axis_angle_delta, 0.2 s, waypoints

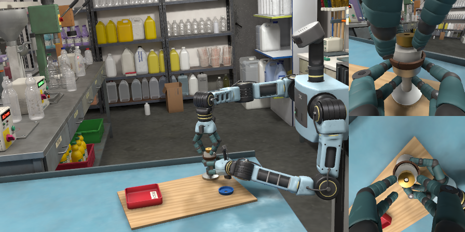R 529 75 144, 0 0 -100, -89 45 0, 35, tips 18 -26 131, 19 26 131, -19 26 131, -19 -26 131. L 517 64 75, 54 -82 -18, -84 -54 -1, 45, tips 19 31 130, 19 -31 131, -19 -16 130, -19 16 130. Base. Camera 582 1732 771, 4 -96 -27, -100 -2 -8

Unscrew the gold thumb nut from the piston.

right position: 0.8 -0.8 0.0; rotation: 0.00 0.00 -1.00 36.5; gripper: 3.5; thumb: 0.0 0.0 0.0; middle: 0.0 0.0 0.0; ring: 0.0 0.0 0.0
left position: 0.0 0.0 0.0; rotation: -0.79 0.25 0.56 1.0; gripper: 3.1; thumb: 0.0 -2.8 -1.0; index: 0.0 4.4 -2.2; middle: 0.0 3.9 -2.6; ring: 0.0 -3.6 -2.2
base: 0.0 0.0 0.0
